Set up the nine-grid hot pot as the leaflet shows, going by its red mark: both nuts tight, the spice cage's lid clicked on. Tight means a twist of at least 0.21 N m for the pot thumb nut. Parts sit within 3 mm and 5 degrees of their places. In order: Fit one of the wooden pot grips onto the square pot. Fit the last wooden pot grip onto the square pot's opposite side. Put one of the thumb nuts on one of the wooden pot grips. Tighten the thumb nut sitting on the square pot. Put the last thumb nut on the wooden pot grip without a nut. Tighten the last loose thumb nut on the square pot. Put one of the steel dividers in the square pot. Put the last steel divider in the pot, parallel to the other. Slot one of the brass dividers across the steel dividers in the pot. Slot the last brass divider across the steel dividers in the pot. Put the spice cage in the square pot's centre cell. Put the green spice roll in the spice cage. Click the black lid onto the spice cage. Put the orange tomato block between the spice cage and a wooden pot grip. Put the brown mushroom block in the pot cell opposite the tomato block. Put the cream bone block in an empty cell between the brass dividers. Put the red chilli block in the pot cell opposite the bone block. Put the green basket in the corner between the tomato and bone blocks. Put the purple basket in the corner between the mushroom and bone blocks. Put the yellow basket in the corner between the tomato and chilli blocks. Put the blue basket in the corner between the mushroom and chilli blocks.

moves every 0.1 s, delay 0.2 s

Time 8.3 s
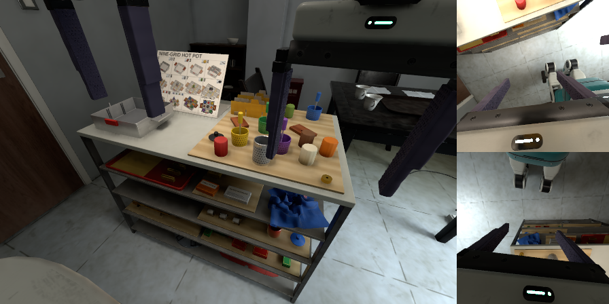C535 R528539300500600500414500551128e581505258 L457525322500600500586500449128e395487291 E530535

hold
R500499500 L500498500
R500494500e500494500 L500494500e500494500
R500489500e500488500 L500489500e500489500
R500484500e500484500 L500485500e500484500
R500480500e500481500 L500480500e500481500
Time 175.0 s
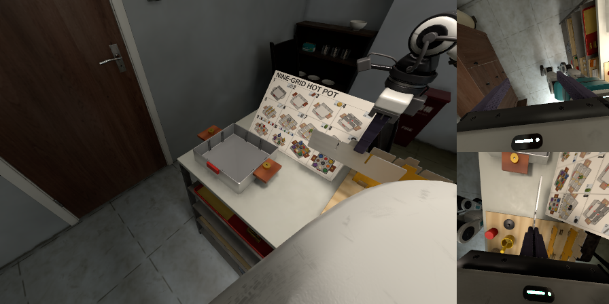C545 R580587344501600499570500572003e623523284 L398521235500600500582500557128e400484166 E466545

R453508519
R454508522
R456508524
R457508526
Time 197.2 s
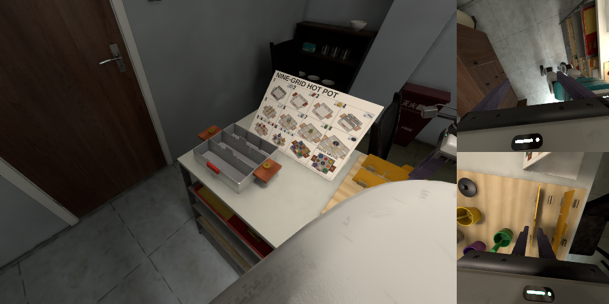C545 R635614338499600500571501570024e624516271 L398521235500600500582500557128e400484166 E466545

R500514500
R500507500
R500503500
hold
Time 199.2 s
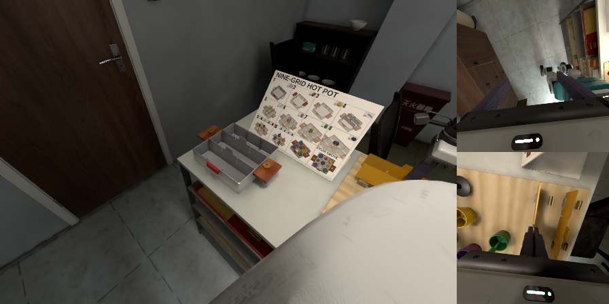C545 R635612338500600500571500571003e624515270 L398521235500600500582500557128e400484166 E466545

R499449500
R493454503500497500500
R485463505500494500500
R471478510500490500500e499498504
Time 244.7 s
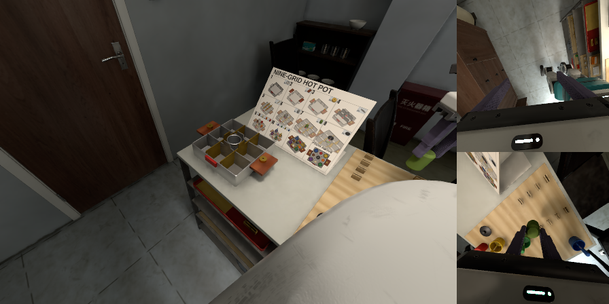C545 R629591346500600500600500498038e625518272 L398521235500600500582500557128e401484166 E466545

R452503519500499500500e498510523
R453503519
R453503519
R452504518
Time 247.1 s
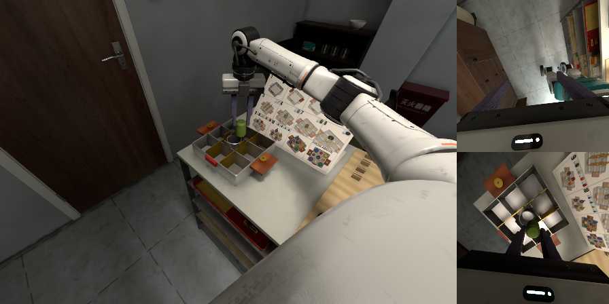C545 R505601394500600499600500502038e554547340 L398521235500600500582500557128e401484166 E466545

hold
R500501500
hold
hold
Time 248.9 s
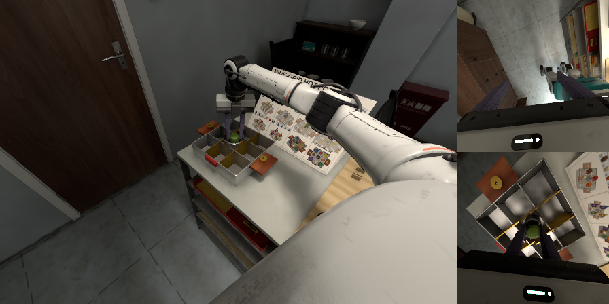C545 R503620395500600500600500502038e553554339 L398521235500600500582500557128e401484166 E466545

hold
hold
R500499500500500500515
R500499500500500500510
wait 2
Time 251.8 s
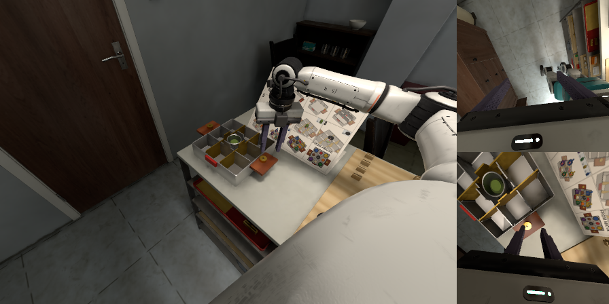C545 R534612370500600500600500502042e594549326 L398521235500600500582500557128e401484166 E466545

B499500511
B500500528
R499500500 L499500499 B501500544
R498500500 B500500553
B500500554
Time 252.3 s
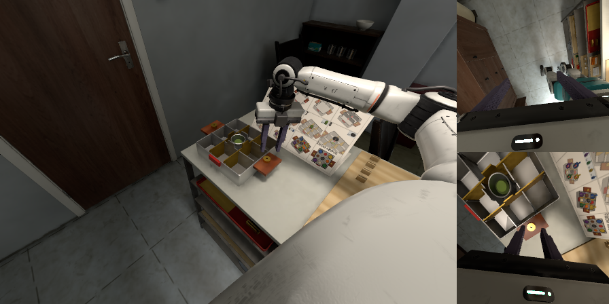C545 R533612370500600500600500502042e592549328 L398521235500600500582500557128e401484164 E465545

L501500499 B500500547
B500500532
B500500513
R502501500 L501500501 B505500501
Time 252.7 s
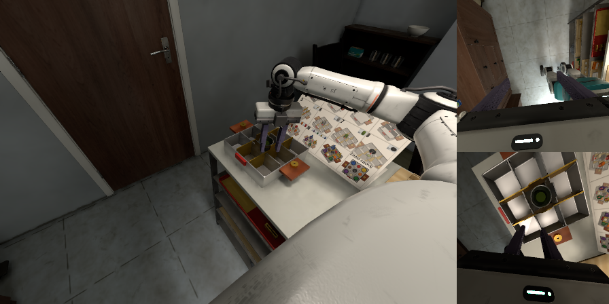C545 R533612370500600500600500502042e594549326 L398521235500600500582500557128e401484166 E466545

B515500499
L499500502 B526500500
L497501503 B535500500
B544500500
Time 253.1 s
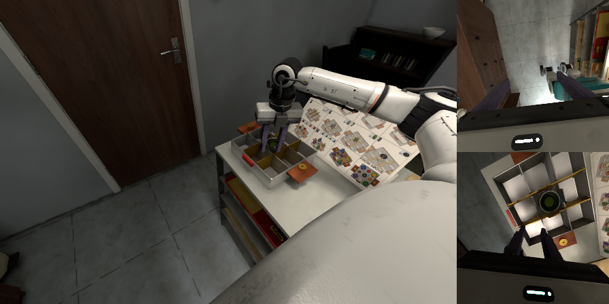C545 R533612371500600500600500502042e593549328 L398521235500600501582500557128e399484168 E465545

B551500501
B557500501
B561500501
B564500500
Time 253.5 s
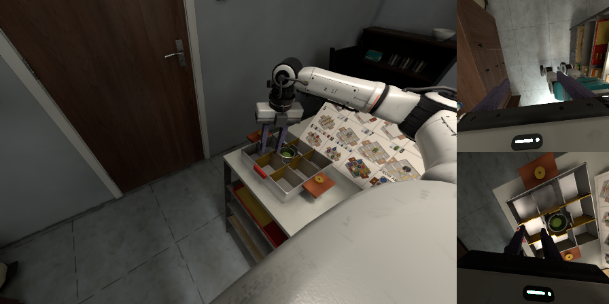C545 R534612370500600500600500502042e592549329 L398521235500600500582500557128e398484169 E466545

B565500500
B564500500
B562500501
B558500501
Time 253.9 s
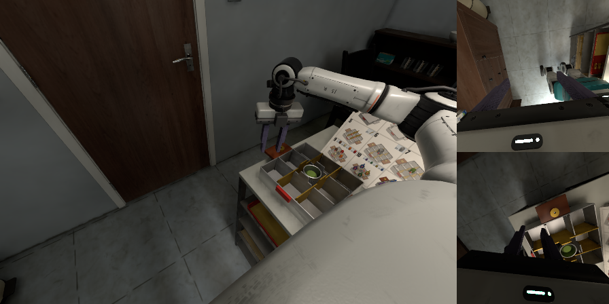C545 R534612370500600500600500502042e592549329 L398521235500600500582500557128e399484169 E466545

B553500500
B546500500
B538500500
B529500501
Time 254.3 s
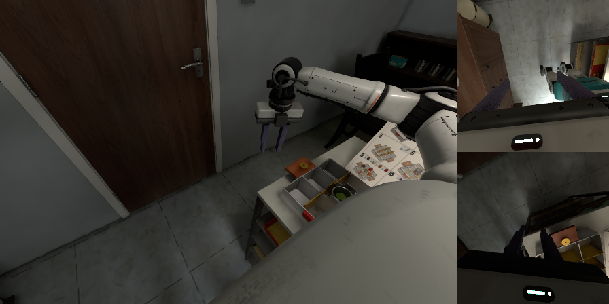C545 R534612370500600500600500502042e593549327 L398521235500600500582500557128e399484168 E466545

B519500500
B509500500
B502500497
B499500491
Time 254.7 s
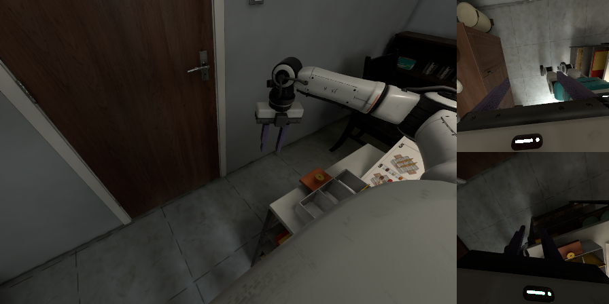C545 R534612370500600499600500502042e594549326 L398521235500600500582500557128e401483166 E466545

B499500482
B500500473
R501500500 L500500501 B501500464
L500500501 B501500457
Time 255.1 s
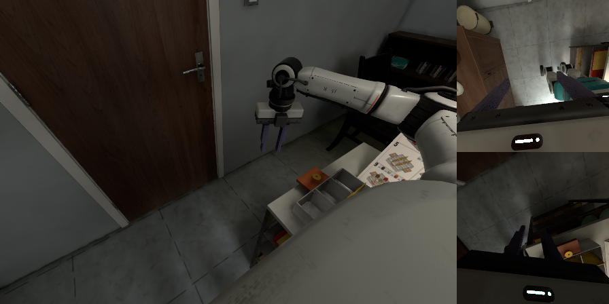C545 R534612370500600500600500502042e596549325 L398521235500600500582500557128e400484168 E466545

B500500450
B500500443
R501500500 B500500438
L501500501 B500500433
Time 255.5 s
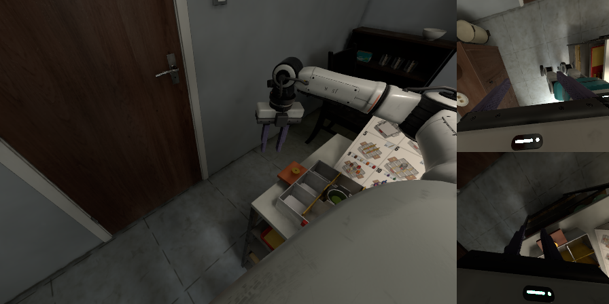C545 R534612370500600500600500502042e597548323 L398521235500600500582500557128e399483169 E466545

B500500428
B500500425
B500500423
B500500421
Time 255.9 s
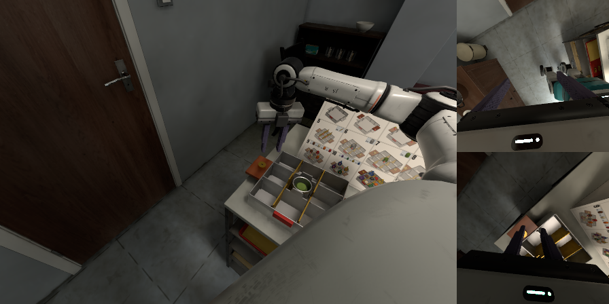C545 R534612370500600500600500502042e598548323 L398521236500600500582500557128e399483170 E466545

B500500421
B500500421
B500500423
B500500425
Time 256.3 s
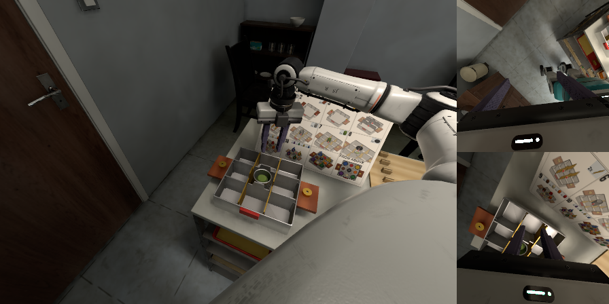C545 R534612370500600500600500502042e598548323 L398521236500600500582500557128e399483170 E466545

B500500428
B500500432
B500500438
B500500444
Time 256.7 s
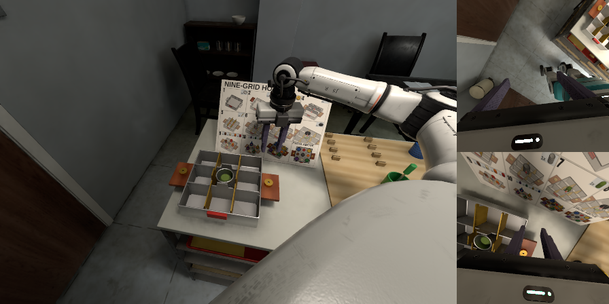C545 R534612370500600500600500502042e597548323 L398521236500600500582500557128e399483170 E466545

B500500450
B500500457
R499500500 L499500499 B500500465
B500500473
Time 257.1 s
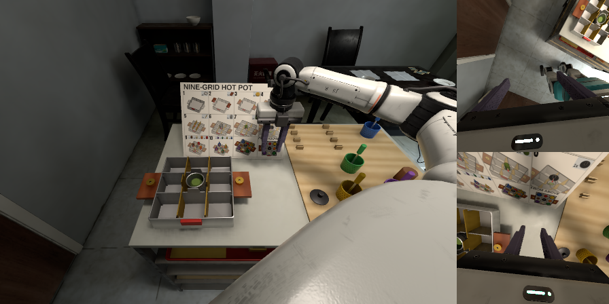C545 R534612370499600500600501502042e595548325 L398521236500600500582500557128e401483167 E466545

B500500481
B500500489
R499500500 L500500499
hold
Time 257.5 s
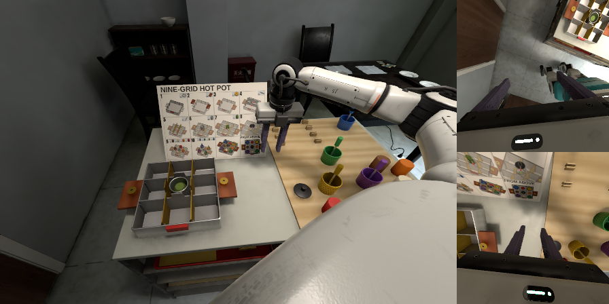C545 R534612370500600500600500502042e595549325 L398521235500600500582500557128e400483167 E466545

hold
hold
hold
R504498496500498500500
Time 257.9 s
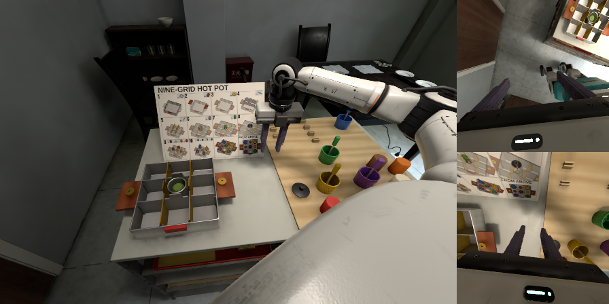C545 R534612370500600500600500502042e594549326 L398521235500600500582500557128e401484166 E466545

R510495492500494500500
R517491485500490500500
R524487479500486500500
R528486476500484500500
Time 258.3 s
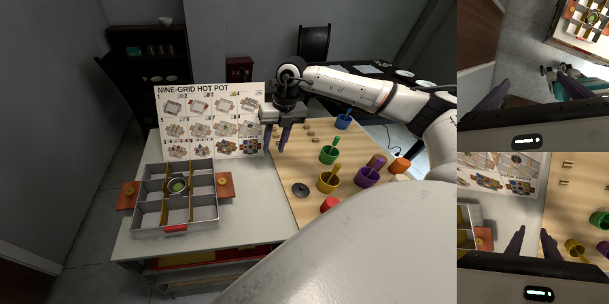C545 R538610367500600500599500511042e599546323 L398521235500600500582500557128e401484166 E466545

R530487475499483500500
R531490474499483500500
R530494475499483500500
R528500476499484500500
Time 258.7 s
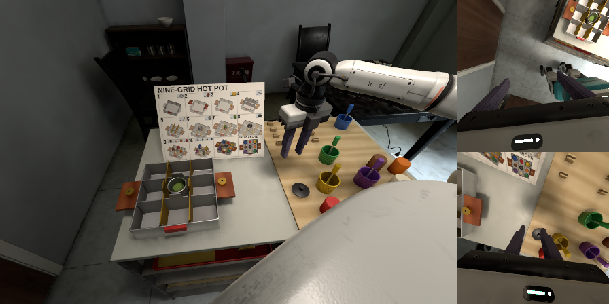C545 R551604356500600500593500536042e612535310 L398521235500600500582500557128e401484166 E466545

R524505479499486500500
R517506485500490500500
R511505491500494500500
R505503496
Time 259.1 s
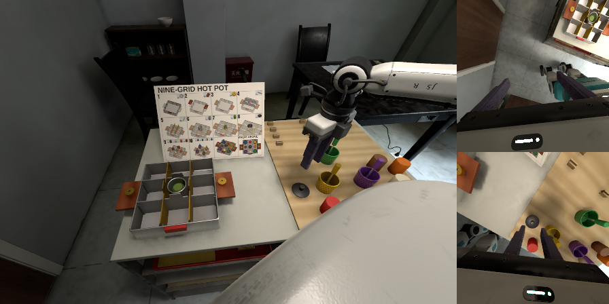C545 R562605347500600500583500555042e618525299 L398521235500600500582500557128e400484167 E466545

R501502499
hold
hold
hold
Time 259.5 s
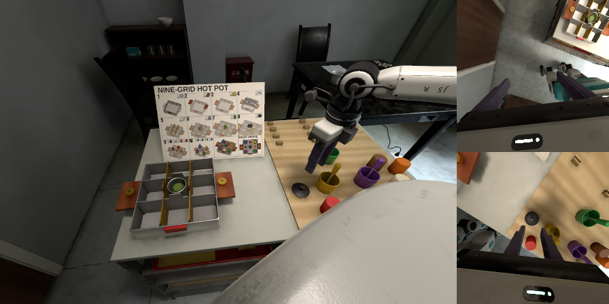C545 R563606345500600500582500557042e619524297 L398521235500600500582500557128e401484166 E466545

R500508500
R499518500
R498528500
R497535501
R497538501
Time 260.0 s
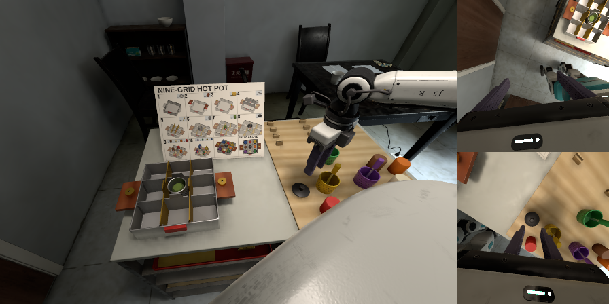C545 R563612346500600500582500557042e618525299 L398521235500600500582500557128e401484166 E466545

R497538501
R498534500
R500528500
R500518500
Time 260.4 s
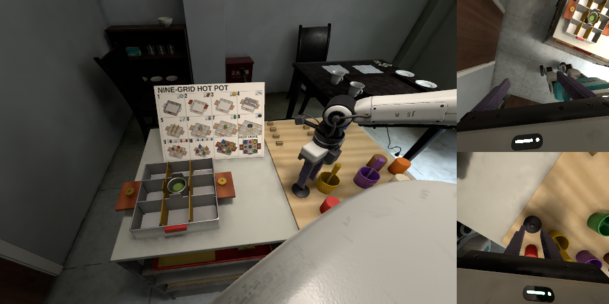C545 R561629346500600499582500557042e615530305 L398521235500600500582500557128e401484166 E466545

R500510500
hold
hold
R500500500500500500465
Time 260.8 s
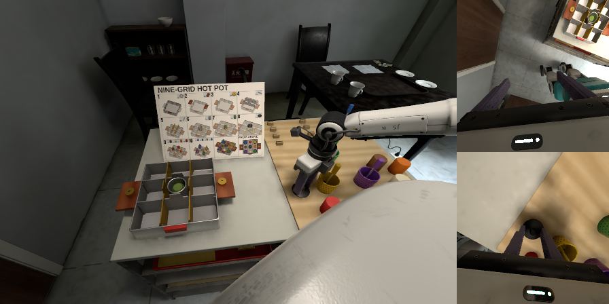C545 R561636346500600500582500557042e614532307 L398521235500600500582500557128e401484166 E466545

hold
hold
hold
hold
hold
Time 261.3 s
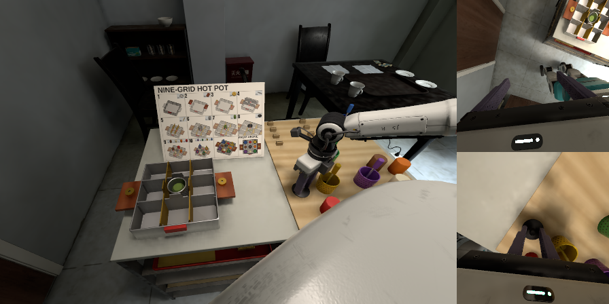C545 R561636346500600500582500557016e614532307 L398521235500600500582500557128e401484167 E466545

hold
hold
R500493500
R500483500
R500469500
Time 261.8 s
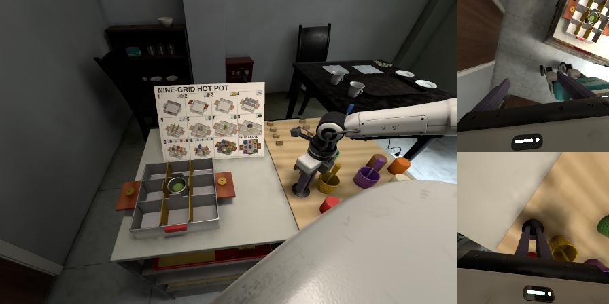C545 R561635346500600500582500557015e614532306 L398521235500600500582500557128e401484166 E466545

R500457500
R500451500e507490486
R499450500e506495488
R496453499e503499494
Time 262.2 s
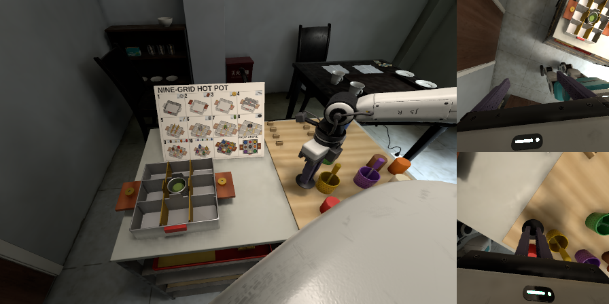C545 R561617346500600500582500557015e617526301 L398521235500600500582500557128e401484167 E466545

R489460499
R476475499
R462490498499499500500
R453500498
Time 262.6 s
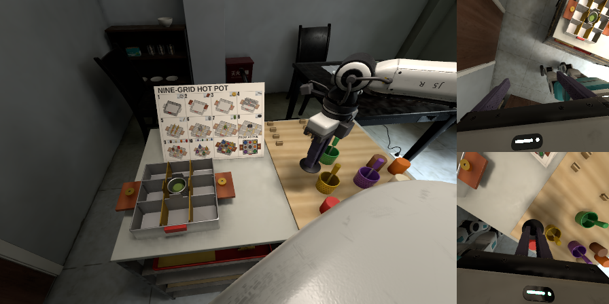C545 R556600345500600500582500557015e617528302 L398521235500600500582500557128e400484167 E466545

R449505497500499500500
R448506497
R448505498500499501500
R448505498500499501500
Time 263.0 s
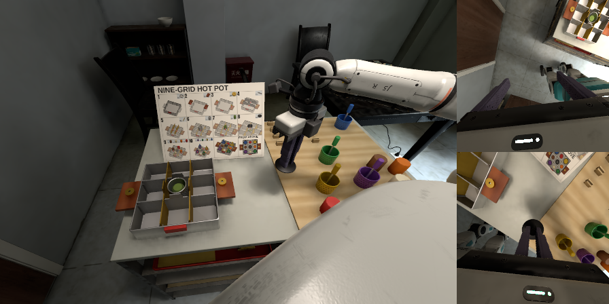C545 R534601344500600500581500558015e604542319 L398521235500600500582500557128e400484166 E466545

R448506497500499500500
R448506497501499500500
R448506497e451514520
R448505497500499501500e453504517
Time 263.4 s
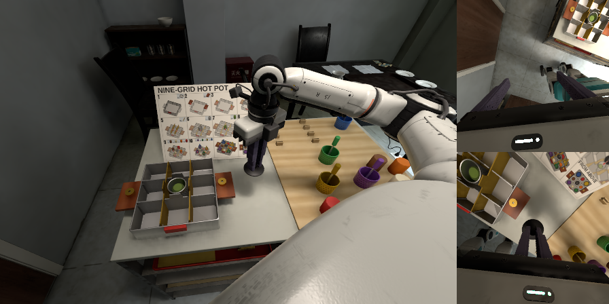C545 R510604343500600499580500559015e582553331 L398521235500600500582500557128e401484166 E466545

R448505497e453500514
R448505497501499501500e453497511
R449505497e453494508
R449505497500499501500
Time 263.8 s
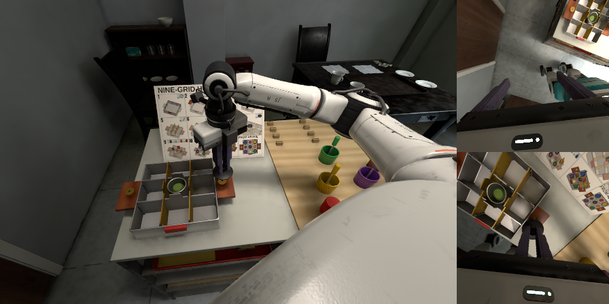C545 R487606341501600499580500561015e560554338 L398521235500600500582500557128e401484166 E466545

R449506497500498501500
R452507498
R459508498
R471508499
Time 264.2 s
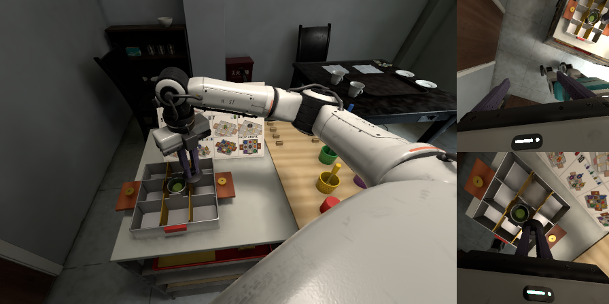C545 R467608340501600499579500562015e544553339 L398521235500600500582500557128e401484166 E466545

R483506500
R493503500
R498501500
hold
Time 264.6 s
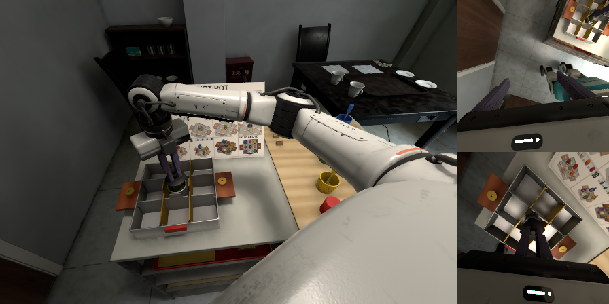C545 R456611340500600500578500562015e530554336 L398521235500600500582500557128e401484166 E466545

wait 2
R501503499
R501506499
R500510499
R500512499
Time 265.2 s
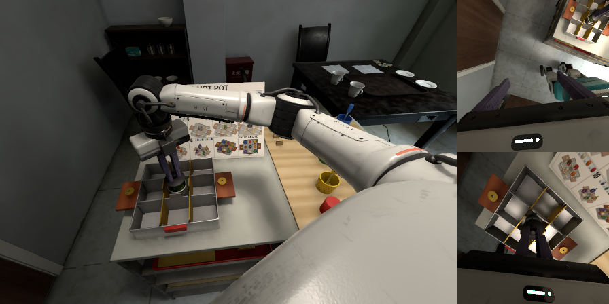C545 R456612339500600500578500562015e531554336 L398521235500600500582500557128e401484166 E466545

R500511499
R500508500
R500506501
R500504500
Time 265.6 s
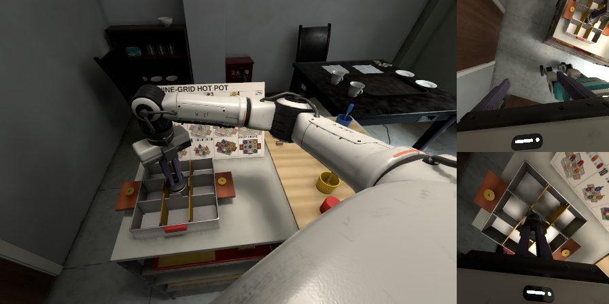C545 R456617339500600500578500562015e531557336 L398521235500600500582500557128e401484166 E466545

hold
R500500500
hold
hold
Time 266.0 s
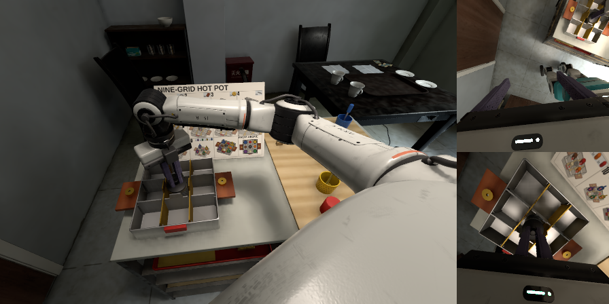C545 R456618339500600500578500562015e531557336 L398521235500600500582500557128e401484166 E466545

R500502500
R500504500
R500506500
R500508500
R500510500
R500510500
hold
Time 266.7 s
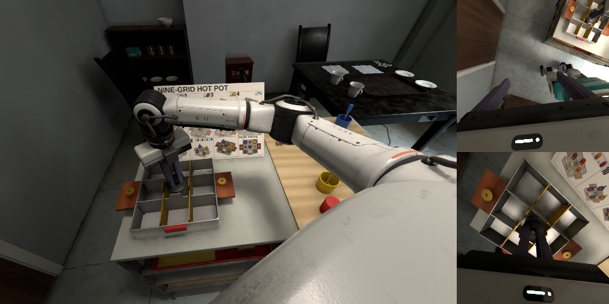C545 R456619340500600500578500562015e530557336 L398521235500600500582500557128e400484167 E466545

hold
R500508500
R500505500
R500503500
R500501500
R500500500
hold
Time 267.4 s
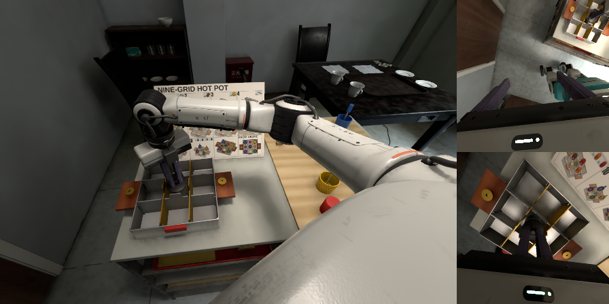C545 R456618339500600500578500562015e531557336 L398521235500600500582500557128e401484167 E466545

hold
R500500500500500499515
hold
hold
hold
